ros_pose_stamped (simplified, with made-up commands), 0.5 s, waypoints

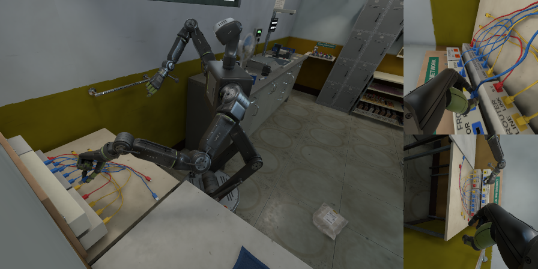R 446 -218 247, 67 -7 -73, 9 100 -1, 13, tips 15 27 125, 15 67 125, 6 44 74, -10 40 66, -22 39 59. L 666 379 172, 49 47 -73, -70 72 0, 3, tips 18 -32 124, 16 -56 124, 6 -45 62, -10 -43 56, -22 -42 51. Base. Camera 364 914 763, -20 -78 -59, -98 19 9
right_pose: {position: {x: 0.4460, y: -0.2180, z: 0.2473}, orientation: {x: 0.042, y: 0.930, z: -0.021, w: 0.364}}
right_gripper: {position: 0.0132}
right_thumb: {thumb_x: 0.0154, thumb_y: 0.0271, thumb_z: 0.1248}
right_index: {index_x: 0.0153, index_y: 0.0669, index_z: 0.1254}
right_middle: {middle_x: 0.0064, middle_y: 0.0436, middle_z: 0.0740}
right_ring: {ring_x: -0.0102, ring_y: 0.0401, ring_z: 0.0658}
right_little: {little_x: -0.0216, little_y: 0.0394, little_z: 0.0594}
left_pose: {position: {x: 0.6663, y: 0.3786, z: 0.1719}, orientation: {x: -0.349, y: 0.862, z: 0.137, w: 0.341}}
left_gripper: {position: 0.0030}
left_thumb: {thumb_x: 0.0175, thumb_y: -0.0324, thumb_z: 0.1241}
left_index: {index_x: 0.0163, index_y: -0.0562, index_z: 0.1235}
left_middle: {middle_x: 0.0061, middle_y: -0.0446, middle_z: 0.0623}
left_ring: {ring_x: -0.0099, ring_y: -0.0432, ring_z: 0.0557}
left_little: {little_x: -0.0218, little_y: -0.0420, little_z: 0.0508}
base: {forward: 0.0000, left: 0.0000, turn_left: 0.000}

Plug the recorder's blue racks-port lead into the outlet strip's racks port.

right_pose: {position: {x: 0.4454, y: -0.2180, z: 0.2475}, orientation: {x: 0.042, y: 0.930, z: -0.021, w: 0.364}}
right_gripper: {position: 0.0128}
right_thumb: {thumb_x: 0.0154, thumb_y: 0.0275, thumb_z: 0.1243}
right_index: {index_x: 0.0151, index_y: 0.0666, index_z: 0.1251}
right_middle: {middle_x: 0.0063, middle_y: 0.0434, middle_z: 0.0738}
right_ring: {ring_x: -0.0103, ring_y: 0.0401, ring_z: 0.0656}
right_little: {little_x: -0.0214, little_y: 0.0394, little_z: 0.0595}
left_pose: {position: {x: 0.6743, y: 0.3858, z: 0.1625}, orientation: {x: -0.334, y: 0.868, z: 0.131, w: 0.343}}
left_gripper: {position: 0.0000}
left_thumb: {thumb_x: 0.0169, thumb_y: -0.0454, thumb_z: 0.1201}
left_index: {index_x: 0.0184, index_y: -0.0453, index_z: 0.1196}
left_middle: {middle_x: 0.0061, middle_y: -0.0456, middle_z: 0.0613}
left_ring: {ring_x: -0.0101, ring_y: -0.0435, ring_z: 0.0555}
left_little: {little_x: -0.0218, little_y: -0.0420, little_z: 0.0498}
